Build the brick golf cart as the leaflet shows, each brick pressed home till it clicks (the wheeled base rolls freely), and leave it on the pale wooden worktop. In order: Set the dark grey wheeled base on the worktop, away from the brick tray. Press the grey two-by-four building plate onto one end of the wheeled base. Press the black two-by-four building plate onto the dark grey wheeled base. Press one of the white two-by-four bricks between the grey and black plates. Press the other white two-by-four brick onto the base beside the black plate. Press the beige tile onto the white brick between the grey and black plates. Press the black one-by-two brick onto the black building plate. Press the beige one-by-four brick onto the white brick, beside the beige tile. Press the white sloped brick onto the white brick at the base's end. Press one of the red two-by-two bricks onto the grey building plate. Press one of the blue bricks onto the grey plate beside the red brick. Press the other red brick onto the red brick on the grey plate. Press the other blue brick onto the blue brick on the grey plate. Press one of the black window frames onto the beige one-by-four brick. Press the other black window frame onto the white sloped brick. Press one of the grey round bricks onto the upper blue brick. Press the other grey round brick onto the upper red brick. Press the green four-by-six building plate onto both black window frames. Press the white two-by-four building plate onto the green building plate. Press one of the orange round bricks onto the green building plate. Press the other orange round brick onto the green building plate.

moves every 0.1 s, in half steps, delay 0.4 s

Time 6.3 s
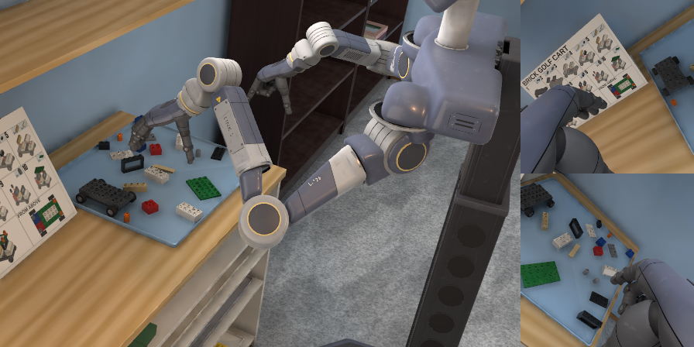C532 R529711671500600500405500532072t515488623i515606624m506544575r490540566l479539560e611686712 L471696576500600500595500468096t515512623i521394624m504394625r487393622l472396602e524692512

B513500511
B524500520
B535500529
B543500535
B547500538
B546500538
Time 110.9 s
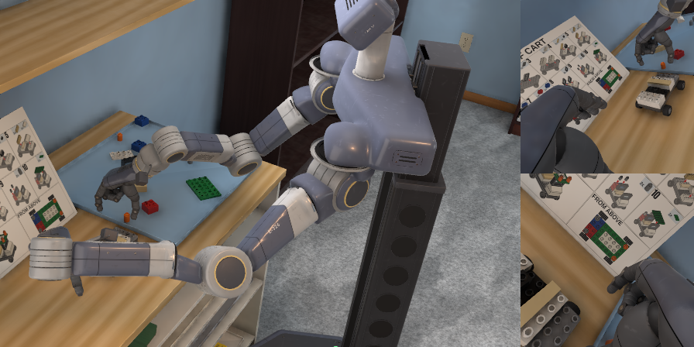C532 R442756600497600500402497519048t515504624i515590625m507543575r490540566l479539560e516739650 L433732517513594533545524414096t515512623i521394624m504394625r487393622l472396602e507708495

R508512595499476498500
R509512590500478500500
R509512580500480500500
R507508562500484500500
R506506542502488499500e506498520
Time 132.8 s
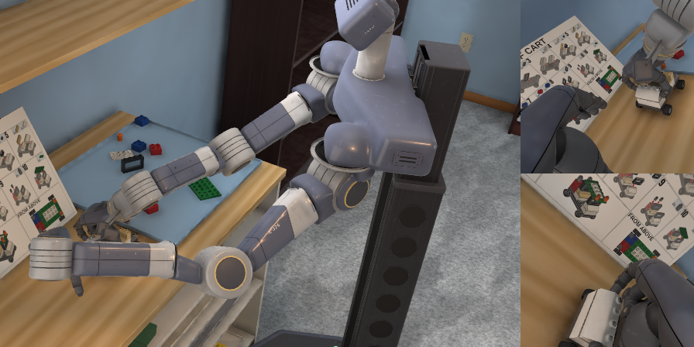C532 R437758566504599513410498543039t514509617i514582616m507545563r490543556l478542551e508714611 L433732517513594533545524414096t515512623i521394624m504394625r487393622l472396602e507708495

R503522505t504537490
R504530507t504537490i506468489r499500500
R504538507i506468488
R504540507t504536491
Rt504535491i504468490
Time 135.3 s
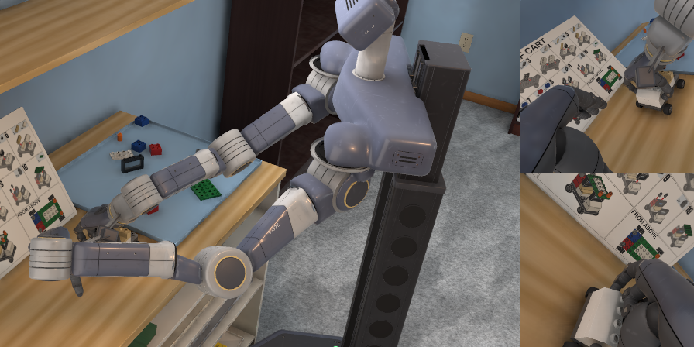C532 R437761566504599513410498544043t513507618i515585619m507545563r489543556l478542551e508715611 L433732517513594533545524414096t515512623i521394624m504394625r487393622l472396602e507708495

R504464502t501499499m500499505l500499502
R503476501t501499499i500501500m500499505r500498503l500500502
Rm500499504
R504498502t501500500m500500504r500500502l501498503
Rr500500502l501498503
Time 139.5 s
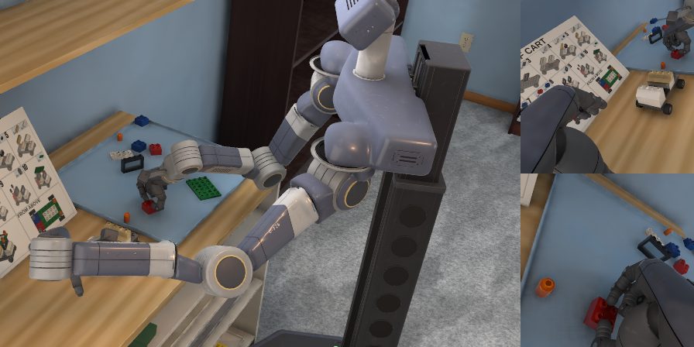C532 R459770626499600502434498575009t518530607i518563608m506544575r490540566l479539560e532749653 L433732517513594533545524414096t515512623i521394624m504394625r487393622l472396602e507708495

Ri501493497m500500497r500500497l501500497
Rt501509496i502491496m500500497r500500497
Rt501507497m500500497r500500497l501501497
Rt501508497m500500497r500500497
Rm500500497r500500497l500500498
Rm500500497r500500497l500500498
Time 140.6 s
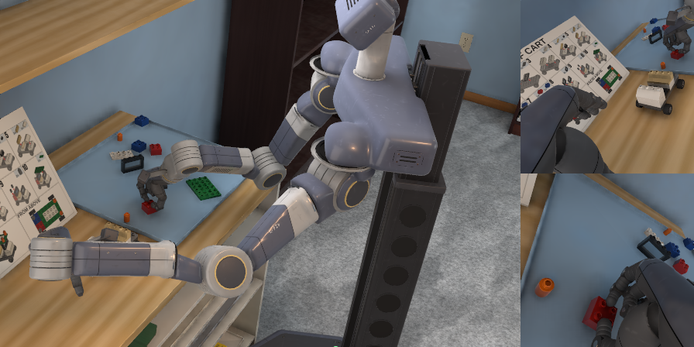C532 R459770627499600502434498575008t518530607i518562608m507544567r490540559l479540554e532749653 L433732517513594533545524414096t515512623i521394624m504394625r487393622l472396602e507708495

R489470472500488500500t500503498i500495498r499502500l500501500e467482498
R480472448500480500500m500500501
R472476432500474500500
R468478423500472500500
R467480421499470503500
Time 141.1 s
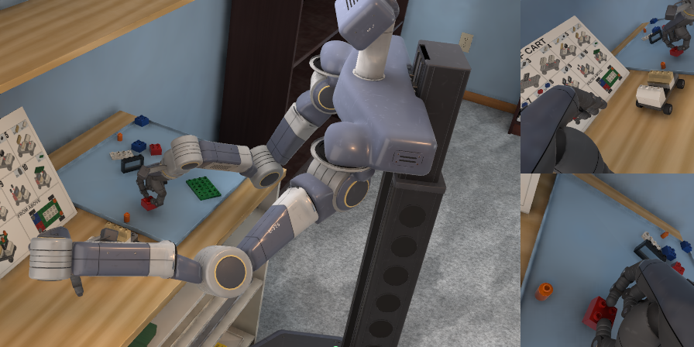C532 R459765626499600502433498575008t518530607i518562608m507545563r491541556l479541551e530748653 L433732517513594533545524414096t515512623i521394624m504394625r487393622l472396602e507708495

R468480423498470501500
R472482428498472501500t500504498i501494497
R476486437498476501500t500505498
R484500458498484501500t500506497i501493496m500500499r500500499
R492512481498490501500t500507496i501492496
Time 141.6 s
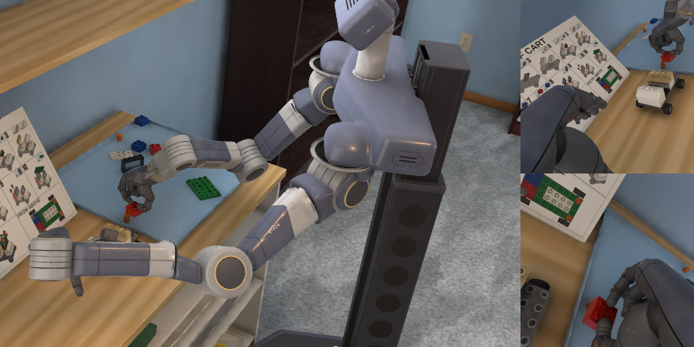C532 R450759606498600502417497556008t518530607i518562608m507545564r490543557l478542551e519741646 L433732517513594533545524414096t515512623i521394624m504394625r487393622l472396602e507708495

R498510494t500506497
Rt500503498i501495498
hold
R502500503m500500501r500500501
hold
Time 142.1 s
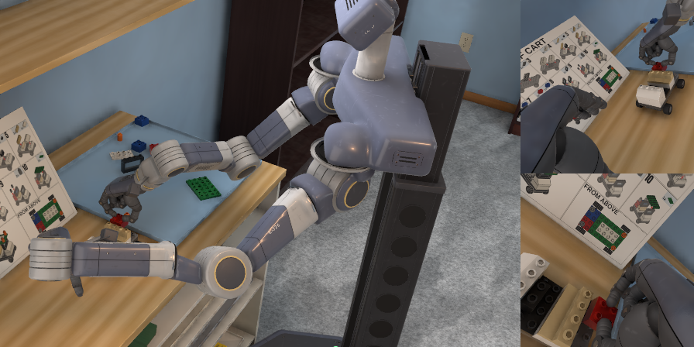C532 R444758592498600501408497539008t518531607i518562608m507545563r490543556l478542551e513736641 L433732517513594533545524414096t515512623i521394624m504394625r487393622l472396602e507708495

hold
hold
R501500497500498500500
R499502496e494494502
R498506497
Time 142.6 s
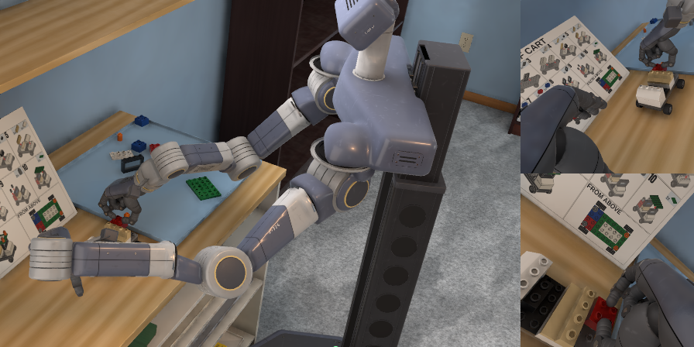C532 R444758592497600501408497539008t518531607i518562608m507545563r490542557l478542551e514736641 L433732517513594533545524414096t515512623i521394624m504394625r487393622l472396602e507708495

R500508500
R503506501
hold
hold
hold
hold
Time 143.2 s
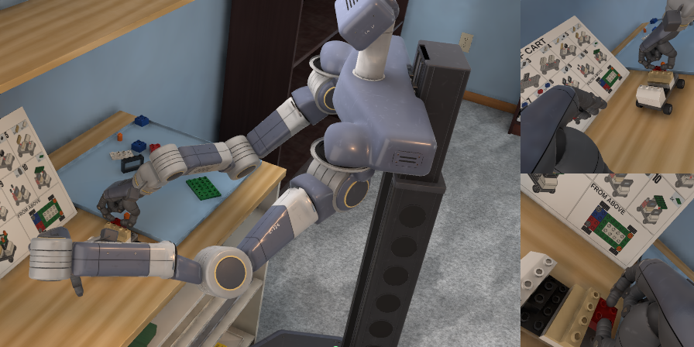C532 R444760591498600501408497538008t518531607i518562608m507545564r490542557l478542551e513736641 L433732517513594533545524414096t515512623i521394624m504394625r487393622l472396602e507708495

R501506502
R501512502
R501516502508500495500t500504498i501494497
R501522502516500492500i501493497r500501499
R501524502519500492500t500505498i502492497m500500499
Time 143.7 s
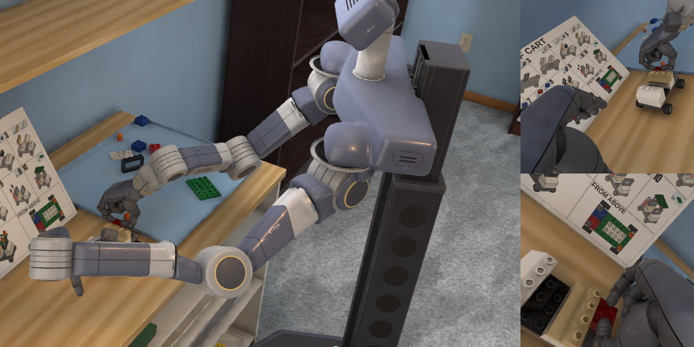C532 R444760591497600501408497538008t518531607i518562608m507545564r490542557l478542551e513736641 L433732517513594533545524414096t515512623i521394624m504394625r487393622l472396602e507708495

R503526505516500492500t500507497i502491496
R504528507t500508497
R504526507504500495500t500509497i501489496
R503518505l500500499
R503510505i502489497
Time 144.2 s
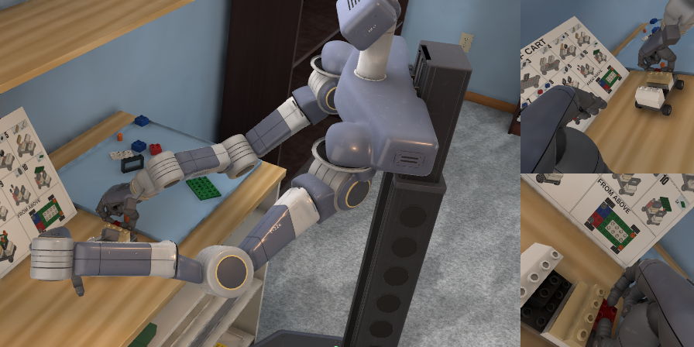C532 R444761590500599511407496538008t518531606i518562607m507545563r490543556l478542551e511733638 L433732517513594533545524414096t515512623i521394624m504394625r487393622l472396602e507708495

R502502503
R502498503
hold
hold
R504500502
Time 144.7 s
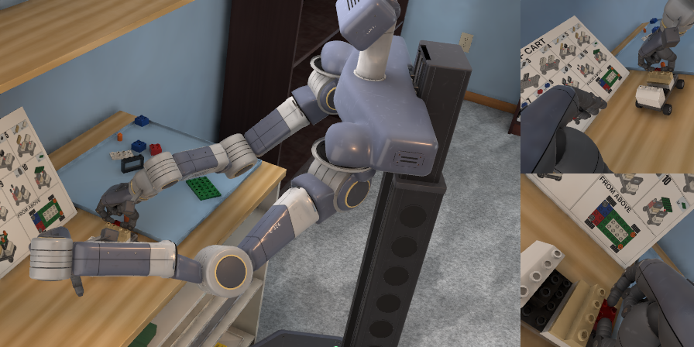C532 R444761591502599513407497537008t518531606i518562607m507545563r490543556l478542551e511732637 L433732517513594533545524414096t515512623i521394624m504394625r487393622l472396602e506708495

hold
hold
R503498501t500507497i501493497
R503496501t500502499i500498499
R501492502t500499500i500501500
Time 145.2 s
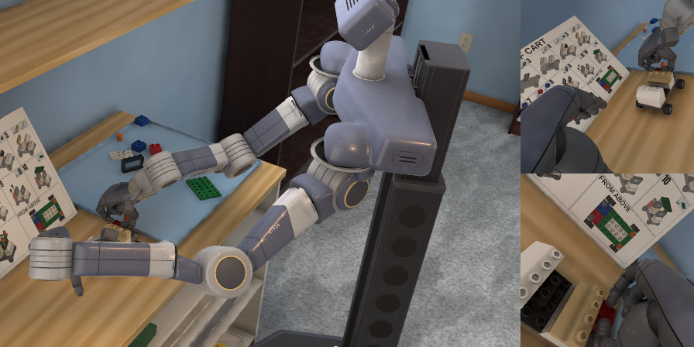C532 R444761591503599513407498538008t518530607i518562608m507545563r490543556l478542551e510732637 L433732517513594533545524414096t515512623i521394624m504394625r487393622l472396602e507708495

R501486502t500497500i500503500
R501478502t500495501i500504500
R502472503t500497500i500505500m500499504r500499502l500499501
R502470511500498500500m500498507r500498506l501498505
R501472523500492500500i499501500m500498507r500499504l501499504
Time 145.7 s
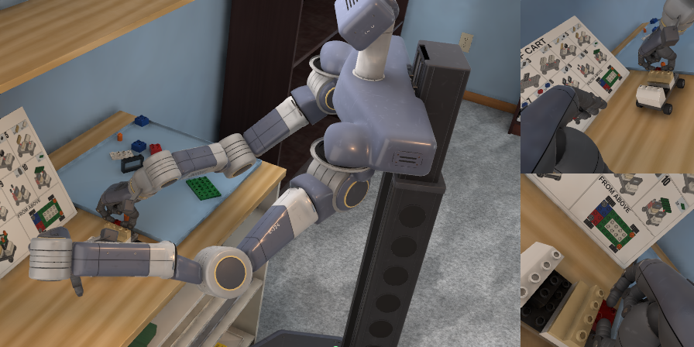C532 R444760591503599514407498537008t518530607i518562608m507545563r490543556l478542551e510732636 L433732517513594533545524414096t515512623i521394624m504394625r487393622l472396602e507708495

R500484550500482500500t499501499m500500506r500497504l500500504
R500500577502474499500m500501504r500498504l500499504e519528573
R500508591502468499500m500501503r500499504e531532585
R500508595500464500500r500501503l501499503e544534581
R500508595501464502500e548532574
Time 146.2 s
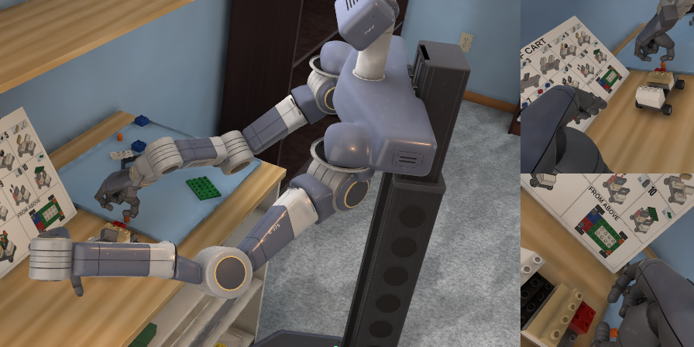C532 R444753594502599514406498533014t518526607i517567608m507543570r490542561l478540555e509731638 L433732517513594533545524414096t515512623i521394624m504394625r487393622l472396602e507708495

R499508597501464502500
R499508597500464500500
R499506597500466500500
R499508597503466501500
R499508597503464501500
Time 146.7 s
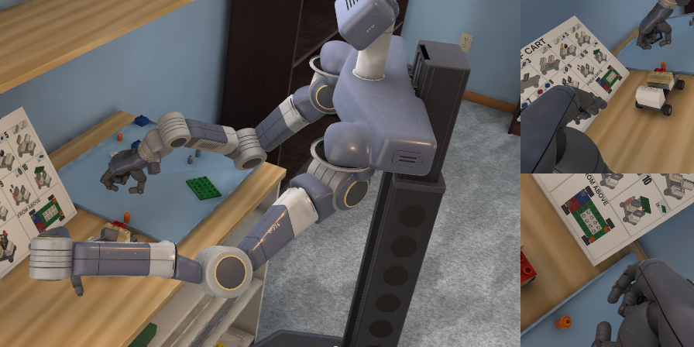C532 R443755617498599515400497505013t517527606i517567608m507544574r490540566l479539559e519740659 L433732517513594533545524414096t515512623i521394624m504394625r487393622l472396602e507708495

R499508597500464500500
R499508597500464500500e524490544
R499508597501464502500
R500508598501464502500
R499508597503464501500
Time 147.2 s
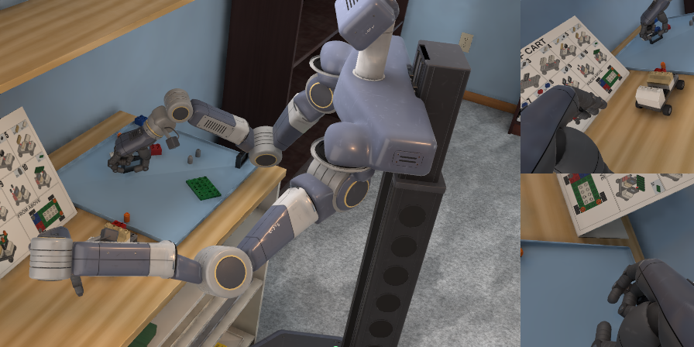C532 R442757646492599514405497468013t517527606i517567608m507544574r490540566l479539559e532744673 L433732517513594533545524414096t515512623i521394624m504394625r487393622l472396602e507708495

R499506597503464501500
R499506597500464500500
R499508594500464500500
R498506592501466502500
R500506584501468502500
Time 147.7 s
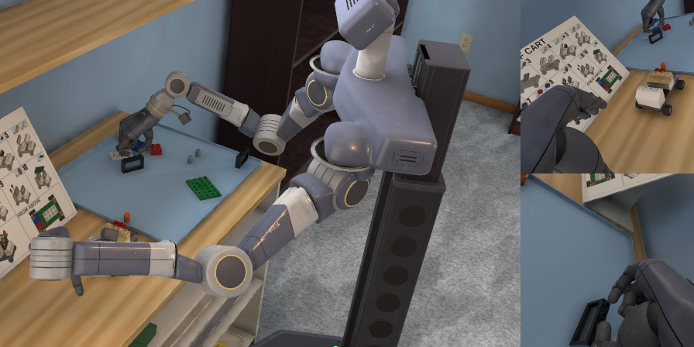C532 R441760673488599512422498438013t517527606i517567608m507544574r490540566l479539559e537740684 L433732517513594533545524414096t515512623i521394624m504394625r487393622l472396602e507708495

R500504562501476502500
R500502540501484502500
R501500521
R502500506502498499500
hold
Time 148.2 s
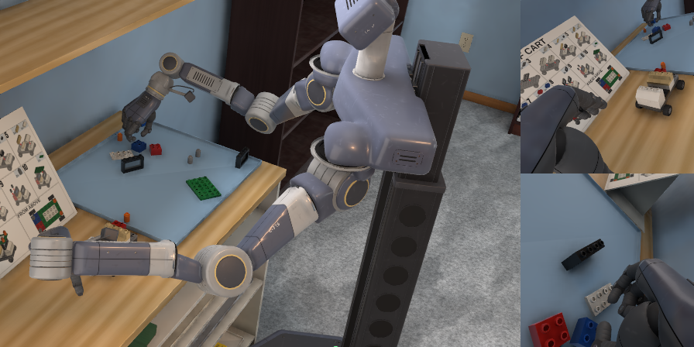C532 R440762696484598507444497418013t517527606i517567608m507544574r490540566l479539559e531729694 L433732517513594533545524414096t515512623i521394624m504394625r487393622l472396602e507708495

hold
hold
hold
R503500498
hold
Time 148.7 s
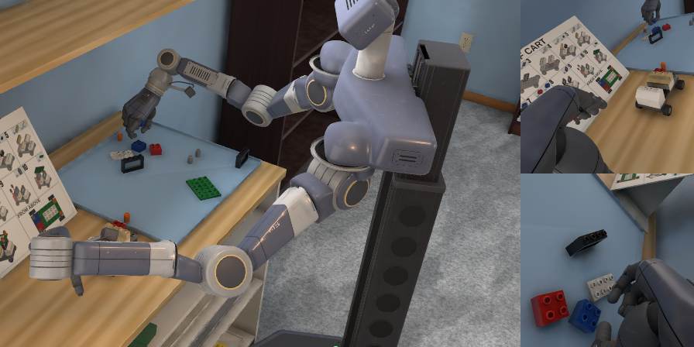C532 R440762702483598507450497413013t517527606i517567608m507544574r490540566l479539559e528724695 L433732517513594533545524414096t515512623i521394624m504394625r487393622l472396602e507708495

R502500499
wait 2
R502512499500498500500
R502526499
R502532499
R501528502
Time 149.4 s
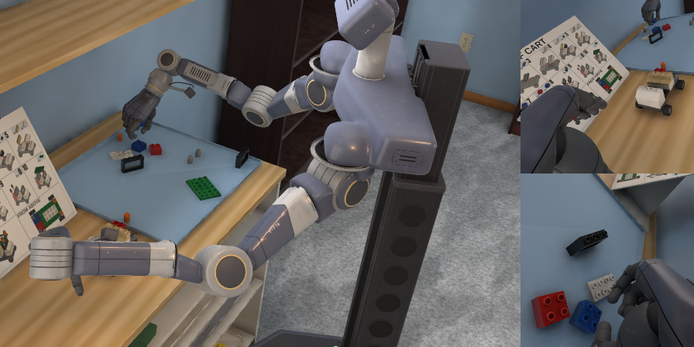C532 R440763702484598507450497414013t517527606i517567608m507544574r490540566l479539559e528725695 L433732517513594533545524414096t515512623i521394624m504394625r487393622l472396602e507708495

R502514499
R502502499
hold
hold
Rt501504500i501495499
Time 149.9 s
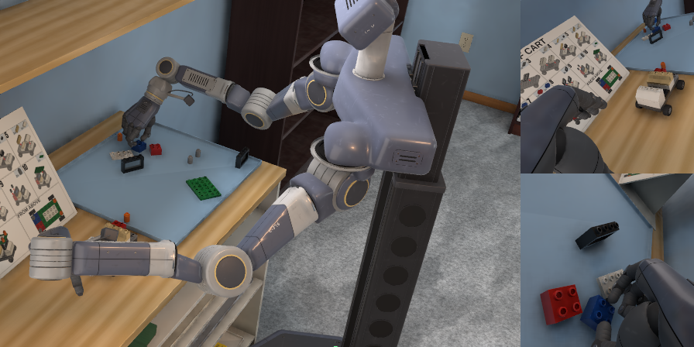C532 R440770702484598506451497413013t517527606i517567608m507544574r490540566l479539559e528726694 L433732517513594533545524414096t515512623i521394624m504394625r487393622l472396602e507708495

hold
Rt500503500i500499499
Rt500502499i501496498
Rt500505498i501494497m500500497r500500497l500500498
Rt500502499i501496499l501500497
Rm500500497r500500497
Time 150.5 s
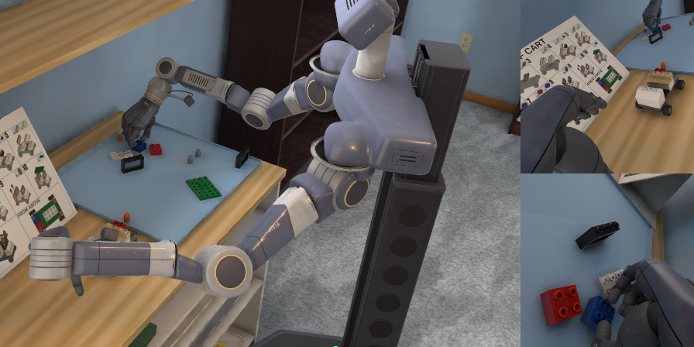C532 R440769702484598507451498413011t518529606i517566609m507544574r490540566l479539559e528726694 L433732517513594533545524414096t515512623i521394624m504394625r487393622l472396602e507708495

Rt500503499m500500497r500500497l501501497
Ri500496498m500500497r500500497
Rt500505498i500495498m500500497r500500497l500500498
Rm500500497r500500497l500500498
Rm500500497l500500498
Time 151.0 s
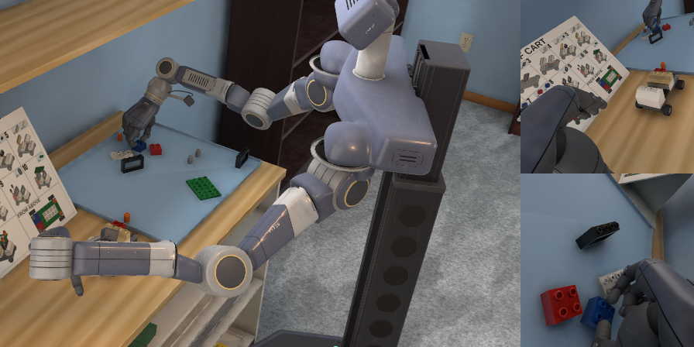C532 R440769702484598507450497413011t518529606i518565608m507544571r490540563l479539557e528726694 L433732517513594533545524414096t515512623i521394624m504394625r487393622l472396602e507708495

Ri501494498m500500497r500501498l500501498
R503498501
Rm500501498r499501498l500501499
Rt501505499i501495499r499501499l500501499
R502498499
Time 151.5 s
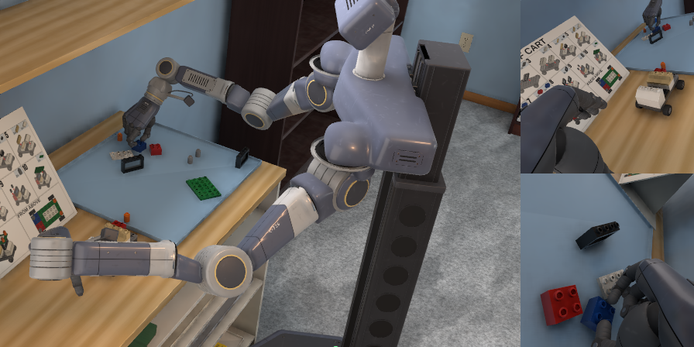C532 R440769702484598506451497413011t518529606i517565608m507544565r491540558l479540553e528726694 L433732517513594533545524414096t515512623i521394624m504394625r487393622l472396602e507708495

Ri501495498r500502499
Rt500506497i501494497
hold
hold
R502494499
R502486499
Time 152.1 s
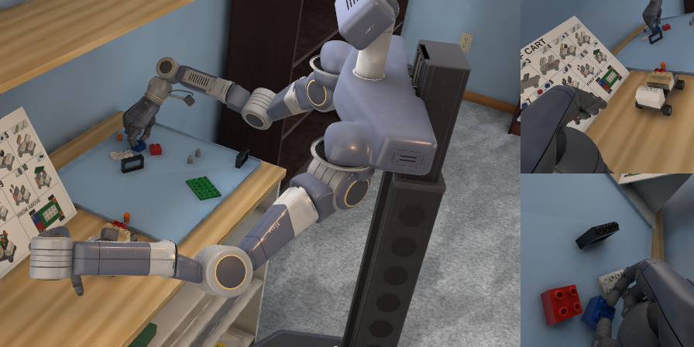C532 R440769702484598507450498413008t518531606i518562608m507545563r490542557l478541551e528726694 L433732517513594533545524414096t515512623i521394624m504394625r487393622l472396602e507708495

R502472499
R503460493500502500500e502490511
R505444475500508500500
R508436454500516500500
R511452429500526500500
R512476409500534500500t500507497i501493497
R514488400498536501500i501492497
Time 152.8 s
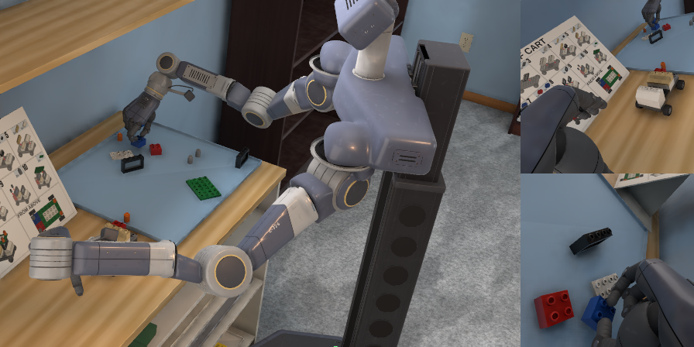C532 R440764701484598507450498413008t518531606i518562608m507545563r490543556l478541551e528725695 L433732517513594533545524414096t515512623i521394624m504394625r487393622l472396602e507708495

R512492399498536501500t501509496i502491496
R511494400500536500500
R511494400500536500500t501510496e501526466
R512494401498536501500e495520467
R512494401498536501500e488514463
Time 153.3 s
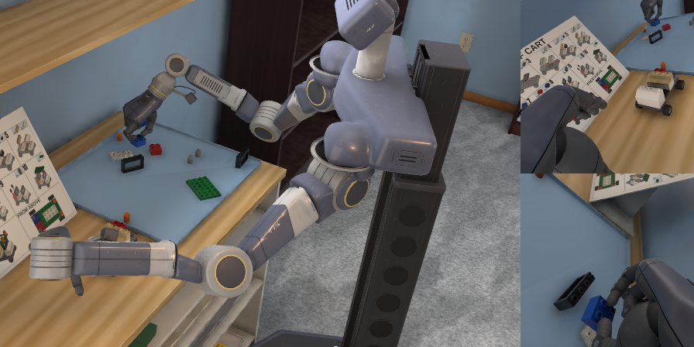C532 R442753681486598511430498429008t517531606i518562608m507545563r490543556l478541551e535735690 L433732517513594533545524414096t515512623i521394624m504394625r487393622l472396602e507708495

R514494400500536500500
R512494401500538500500
R512496401500538500500
R513494403500536500500
R511494404500536500500
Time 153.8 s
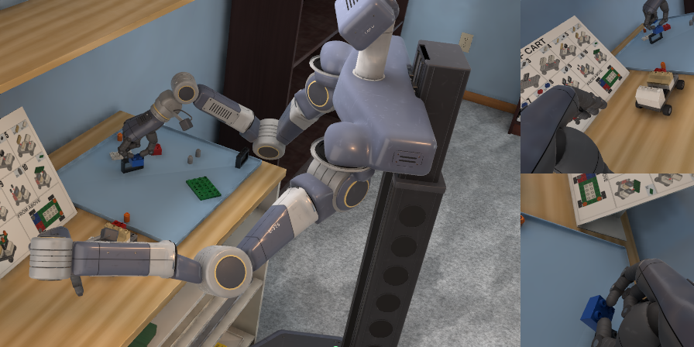C532 R445752653490598515410497457007t518531607i518562608m507545563r490543556l478541551e535742679 L433732517513594533545524414096t515512623i521394624m504394625r487393622l472396602e507708495

R511494404500538500500
R510494402500538500500e440470434
R512494401498536501500e445466426
R513494403498536501500e452466416
R512498406500536500500
